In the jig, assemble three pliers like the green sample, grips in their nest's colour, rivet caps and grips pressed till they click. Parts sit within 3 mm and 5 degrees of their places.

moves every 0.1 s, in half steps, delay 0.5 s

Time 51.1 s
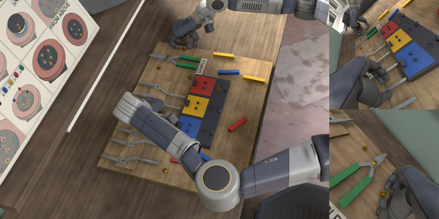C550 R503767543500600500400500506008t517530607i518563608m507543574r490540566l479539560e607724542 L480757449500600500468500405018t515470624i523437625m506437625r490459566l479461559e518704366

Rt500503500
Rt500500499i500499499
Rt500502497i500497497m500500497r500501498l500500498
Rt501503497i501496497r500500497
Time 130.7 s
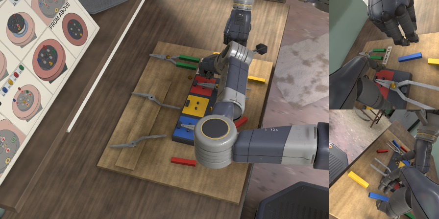C550 R549745514500600500473500404019t515530624i524563625m506564626r490540566l479539560e623720546 L528752487500600500543500410096t515511623i524400626m506396626r490460566l478461559e517694388

L457500405500530500500t500493499i500511500m500512500e527526414
L455498406500530500500t500490500i500512500m500512500
L453498407500530500500t500489500i500512500m500507500
L453500407498530501500t500489500i500511500m500505500e529528451
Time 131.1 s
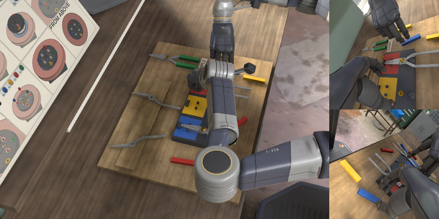C550 R537755510500600500497500400023t514528624i524566625m506566626r490540566l479539560e608719544 L517748468500600500525500403067t515495626i523411626m506415625r490460566l478461559e517693367

L455502406498528501500t500489500i500506500m500503500e526518459
L458510411498526501500t500489500i500504500e521518471
L463522422500524500500t500496499i500504499m500504499e517522480
L476536450500516500500t501487497i499508498m500508498r500499498l501500498
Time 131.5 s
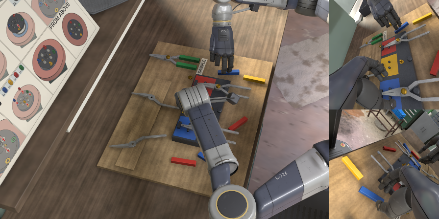C550 R537757510500600499499499400023t514528624i524566625m506566626r490540566l479539560e607721544 L509748450500600501506501400049t515490625i523423626m506428625r490460566l478461559e523698347

R502498499 L490542476498508501500t500497499i500501499m500501499r500499500l501500500
L499528494498504501500t501487497i500504499m500504498r500500499l500500499
L502510499t499503501i501495501m500495501r500500501l500500501
L502500499
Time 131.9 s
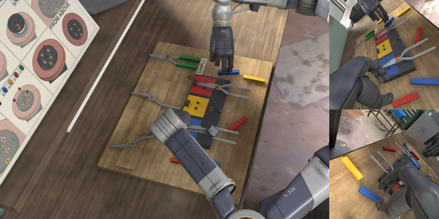C550 R537757510500600500498500400023t514528624i524566625m506566626r490540566l479539560e608720544 L498750428500600501483501402026t515476625i523434626m506434625r490460566l478461559e529703337

Lm500496502r500500501
Lt500503501
hold
L501498502
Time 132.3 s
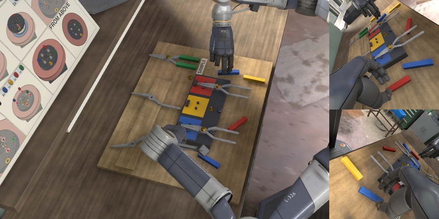C550 R537757510500600500498500400023t514528624i524566625m506566626r490540566l479539560e607721544 L495757423500600501477501403012t516466622i523439624m506438623r490460565l479461559e531708336

R503500501
hold
hold
R502498499
hold
